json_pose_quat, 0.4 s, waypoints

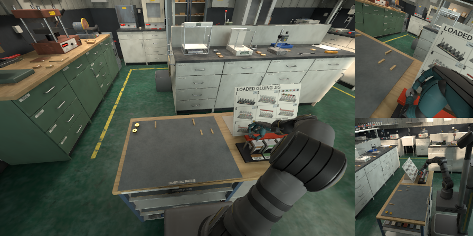R 410 -256 135, -2 41 -91, 100 -1 -2, 9, tips 15 23 91, 15 54 91, 5 37 53. Base. Camera 23 149 632, 74 -8 -67, -10 -99 0
{"arm": {"position": [0.410, -0.256, 0.135], "rotation": [0.157, -0.696, -0.686, -0.142], "gripper": 0.009, "thumb": [0.015, 0.023, 0.091], "index": [0.015, 0.054, 0.091], "middle": [0.005, 0.037, 0.053]}, "base": [0.000, 0.000, 0.000]}

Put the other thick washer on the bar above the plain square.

{"arm": {"position": [0.409, -0.256, 0.124], "gripper": 0.006, "thumb": [0.015, 0.024, 0.091], "index": [0.015, 0.053, 0.091]}}
